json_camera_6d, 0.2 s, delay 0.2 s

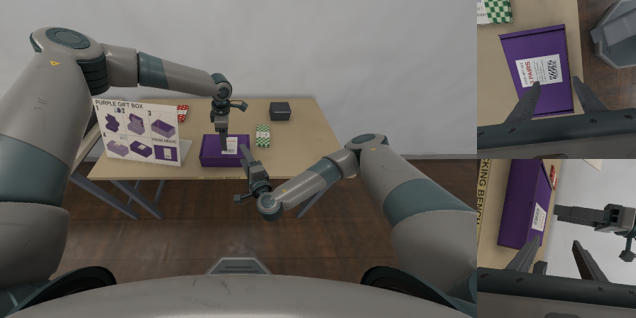R 19 -20 666, -29 -64 71, -5 -73 -68, 70. L -63 -80 732, 0 61 79, -1 79 -61, 70. Base. Head 0 52. Camera 685, 0 -61 -79
{"right": {"position": [0.019, -0.020, 0.666], "rotation": [-0.955, 0.232, -0.185, -0.047, -0.734, -0.678], "gripper": 0.070}, "left": {"position": [-0.063, -0.080, 0.732], "rotation": [1.000, 0.005, -0.007, -0.008, 0.794, -0.608], "gripper": 0.070}, "base": [0.000, 0.000, 0.000], "head": [-0.001, 0.907]}

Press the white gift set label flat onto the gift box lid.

{"right": {"position": [0.048, -0.033, 0.648], "rotation": [-0.955, 0.232, -0.184, -0.047, -0.731, -0.681], "gripper": 0.070}, "left": {"position": [-0.087, -0.114, 0.676], "rotation": [1.000, 0.009, -0.008, -0.012, 0.792, -0.610], "gripper": 0.070}, "base": [0.000, 0.000, 0.000], "head": [0.000, 0.907]}
